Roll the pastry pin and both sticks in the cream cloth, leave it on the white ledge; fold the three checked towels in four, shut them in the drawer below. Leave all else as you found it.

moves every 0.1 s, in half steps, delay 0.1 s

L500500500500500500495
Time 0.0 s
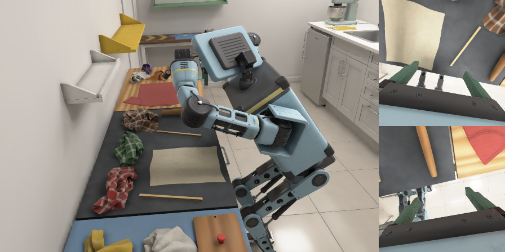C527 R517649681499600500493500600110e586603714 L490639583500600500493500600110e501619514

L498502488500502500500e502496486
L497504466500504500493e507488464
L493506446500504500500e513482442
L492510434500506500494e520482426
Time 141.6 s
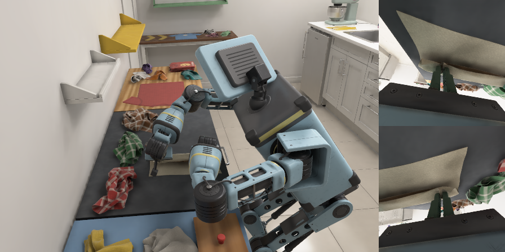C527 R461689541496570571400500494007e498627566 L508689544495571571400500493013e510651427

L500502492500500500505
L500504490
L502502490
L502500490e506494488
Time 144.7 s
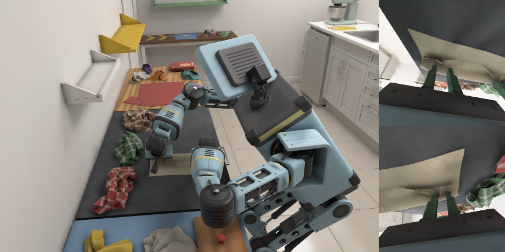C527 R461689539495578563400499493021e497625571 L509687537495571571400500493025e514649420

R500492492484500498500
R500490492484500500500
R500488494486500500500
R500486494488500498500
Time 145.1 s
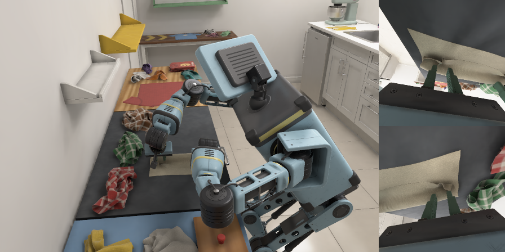C527 R461687538495585553400499493025e497622575 L509687537495571571400500493025e514649420

R502484496492500498500
R502484496492500500503
R500482498492500500500
R500480498494500500503
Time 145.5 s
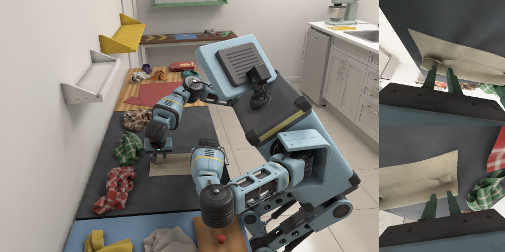C527 R461683537496588547400499493028e497620578 L509687537495571571400500493025e514649420

R500482498494500500500
R500486498494500500500
R500490498492500498500
R500494498
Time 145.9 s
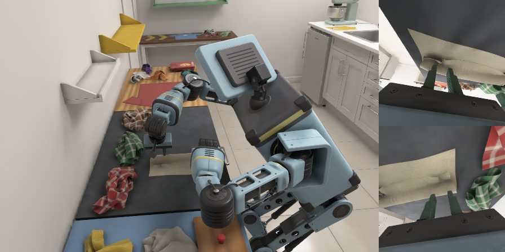C527 R461679536496590543400499493029e497618580 L509687537495571571400500493025e514649420

R500498500498500500500
hold
hold
R504500502492500500509 L503486478492508504505
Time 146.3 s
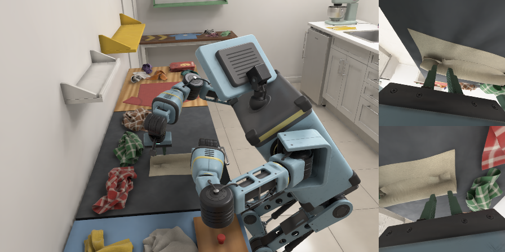C527 R461679536496591542400499493029e497618581 L509687537495571571400500493025e514649420

R508498504484500498517e501488536 L505472456484514508512
R514496506482500498500 L505464444482514510500
R518496506482500498506 L506462438482514512506
R518498506484500498500 L505466442482516512500
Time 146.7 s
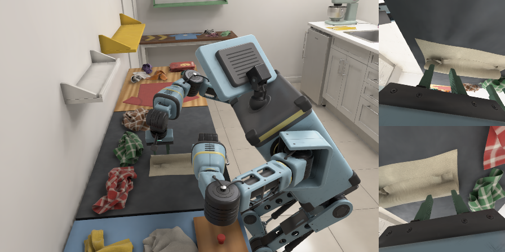C527 R464678537498595530400500493052e497616590 L510679525496579562400492504043e519641413

R518500506486500500504 L505474450484520512506
R520502506488500500500 L503480456486524512500
R520502506492500498505 L501482458488528514505e520480481
R522502507492500498500 L499482458490528514500
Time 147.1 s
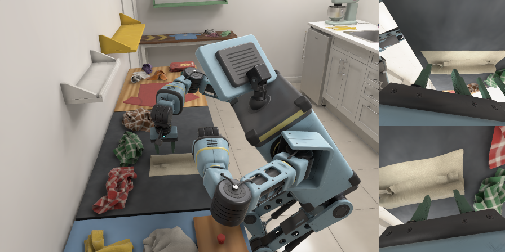C527 R469679539498598521400500493061e497616598 L510674513498585553405482526054e524636409

R524502505492502500504 L499484458490528514506
R524502507492502500500 L501486462490528514500
R524502507492500498504 L499486464490528514505
R524502507492500498500 L497488466490528514500
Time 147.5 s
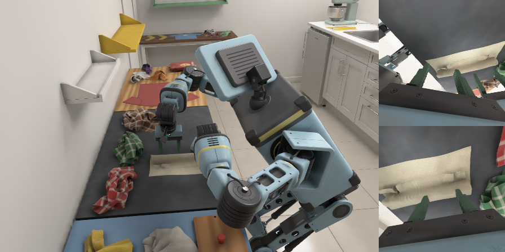C527 R474679540499599515400500494069e498616604 L510671506500588547414476544065e528635405

R524502505492500500504 L497490466490528514506
R524502505492500500500e505498524 L497490470490526514500
R522502505492502500504e507494524 L497492474490526514505
R520504504492500498500 L496494480488528514500
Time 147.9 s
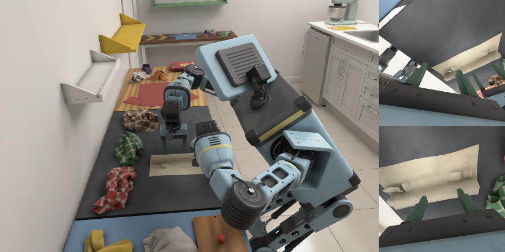C527 R480679541499600509400499494077e499616609 L509669498499592539430471565076e530634403

R520504504492500498503 L496496484488528512505
R516504502492500500500 L496498490490528512500
R514502502492500500500 L496500494490528512500
R514504502 L496500498490528510500
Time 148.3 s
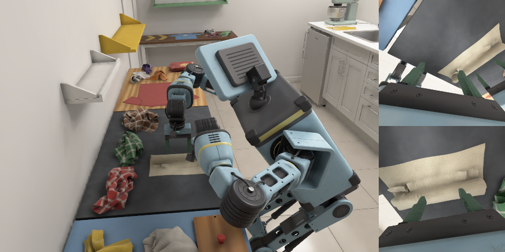C527 R483680542499600503400499494080e500617614 L509668496498594533446471579081e529633404

R512508504498502500500 L496500500490530508504e488488514
R510510502498502500500 L496502502490530508500
R510510502 L498502504488530508503
R510510502498500500500 L496500504488530508500
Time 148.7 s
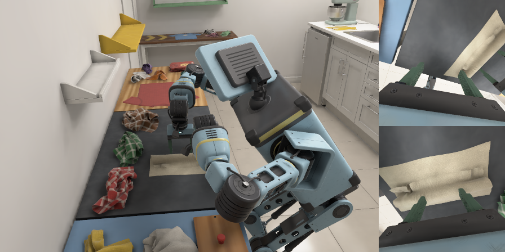C527 R486682542499600502400500495080e500618616 L508668497499597525468476592088e525631408

R508510502 L496500504490530508500
R506508502498500498500 L498500504490530508500
R504506500498500498500 L498500502490526506500
R502502500498500500500 L498500500494516504500
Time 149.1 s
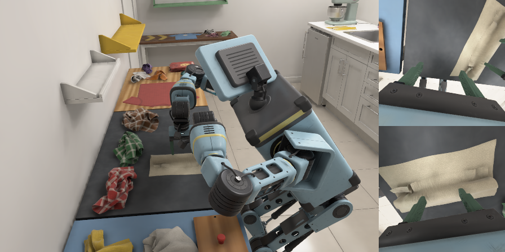C527 R487683543500600500400500495080e500619617 L507668497499598518491482598088e522630412

L500500500498506502503
hold
R500500500
hold
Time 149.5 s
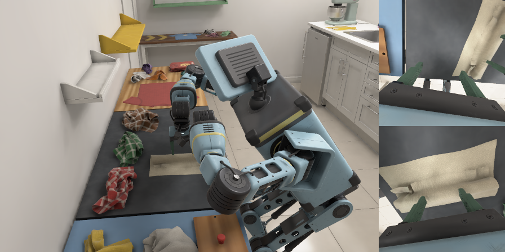C527 R487683543500600500400500495080e501619618 L507668497499599517494483598091e521630413

hold
R500502500
R500504500
R500506500
R502506500
R502508500
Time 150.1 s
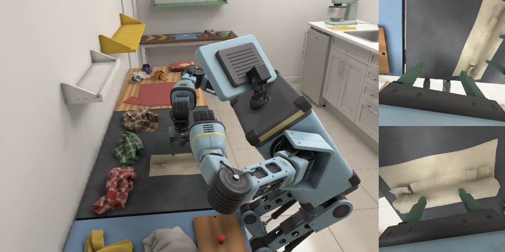C527 R487685543500600500400500495080e500619618 L507668497499599517493483598091e521630413

R500508500
R500506500
R500506500
R500506500
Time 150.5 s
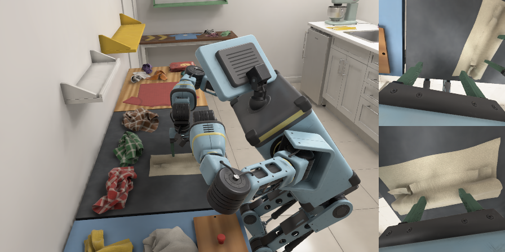C527 R487686543500600500400500495080e500620618 L507668497499599517493483598091e521630413

R500506500
R500500500
hold
hold
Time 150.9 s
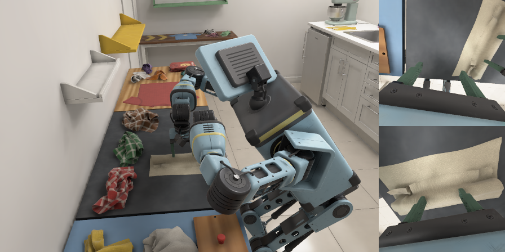C527 R487686543500600500400500495080e500620618 L507668497499599517493483598091e521630413

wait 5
R500502500
hold
R500504502
R500504504
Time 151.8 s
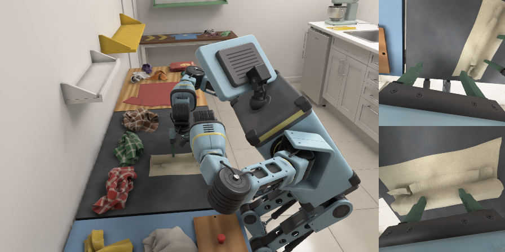C527 R487686543500600500400500495080e500621618 L507668497499599517493483598091e521630413

R500502506
R500502508
R498502510
R498504512
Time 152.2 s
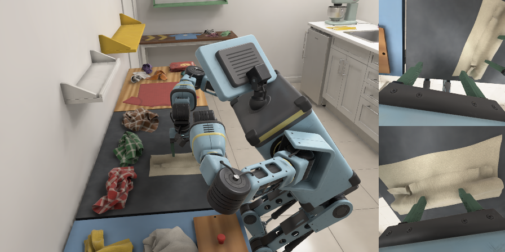C527 R487686544500600500400500495080e500621619 L507668497499599517493483598091e521630413

R500504512
R500502510
R498504510
R498504512
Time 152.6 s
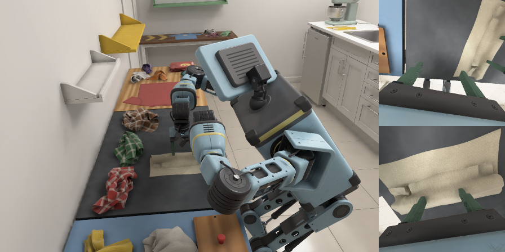C527 R487686546500600500400500495080e501621621 L507668497499599517493483598091e521630413

R500504512
R500502510
R500502510
R498504512
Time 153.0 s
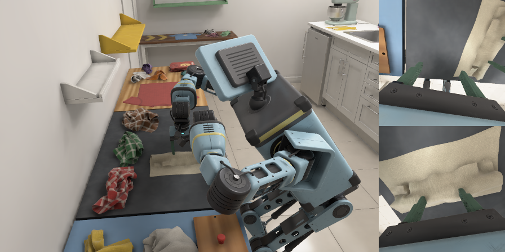C527 R487686548500600500400500495080e502621623 L507668497499599517493483598091e521630413

R498504512
R500502510
R500502510
R500502510
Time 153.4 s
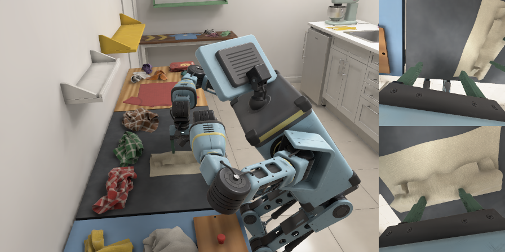C527 R487686551500600500400500495080e503622625 L507668497499599517493483598091e521630413

R500502508
R500502506
hold
hold
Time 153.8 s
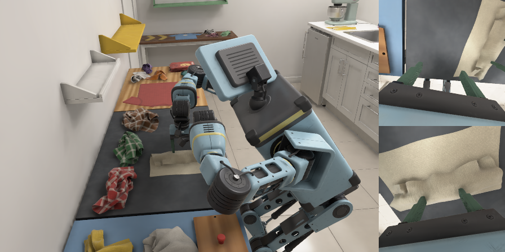C527 R487686552500600500400500495080e503622626 L507668497499599517493483598091e521630413

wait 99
R500502502500500498500
hold
hold
R500502504
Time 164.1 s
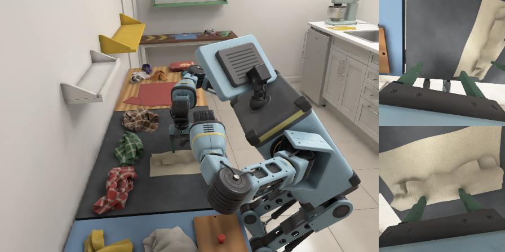C527 R487686552501600499400501495080e503622626 L507668497499599517493483598091e521630413

R500502508
R500504508
R500502508
R500502508
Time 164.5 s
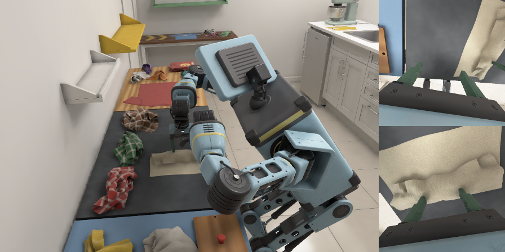C527 R487686553501600499400501495080e504622628 L507668497499599517493483598091e521630413

R500502508
R500502508
R498502508
hold
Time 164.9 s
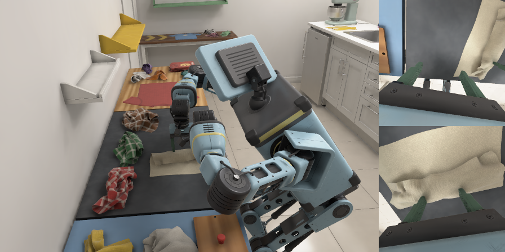C527 R487687555501600500400501495080e504623629 L507668497499599517493483598091e521630413

hold
hold
hold
R500500500
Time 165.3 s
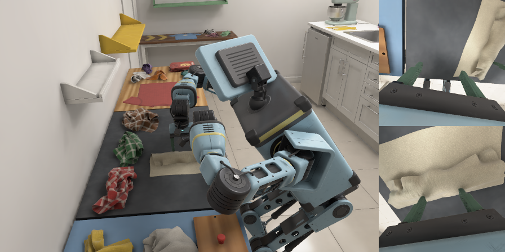C527 R487687555501600500400501495080e504623629 L507668497499599517493483598091e521630413

hold
hold
R494486500500512500503 L497502522494500500500
R488474500502522502504 L497504546490500500500
R484466502502524502500 L494504564488500498500
